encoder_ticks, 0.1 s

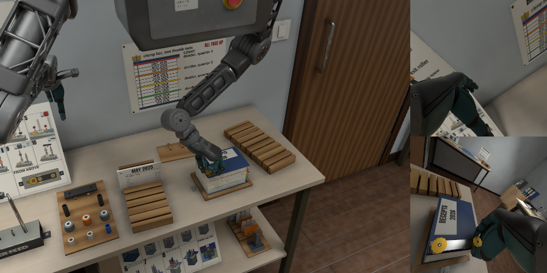R joints 24 8 -117 88 49 -92 -131, 4 -51 112, -2 3 -100, -55 -84 -1, 21, tips 15 29 124, 24 63 125, 6 65 125, -10 40 65. L joints -54 35 13 135 18 -45 22, 284 348 295, 0 0 -100, -100 0 0, 96, tips 15 12 123, 21 -106 124, 4 -106 125, -13 -107 122. Torso joints 680. Base. Camera -777 295 915, 73 -31 -61, -39 -92 0
2323,2138,722,3048,2607,999,559,21,15,29,124,24,63,125,6,65,125,-10,40,65,1435,2442,2200,3579,2255,1533,2296,96,15,12,123,21,-106,124,4,-106,125,-13,-107,122,680,0,0,2048

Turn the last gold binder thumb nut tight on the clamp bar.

2313,2163,753,3060,2610,1023,607,5,15,37,122,23,59,124,6,62,123,-10,40,62,1436,2442,2199,3579,2255,1533,2296,96,15,12,123,21,-106,124,4,-106,125,-13,-107,122,680,0,0,2048
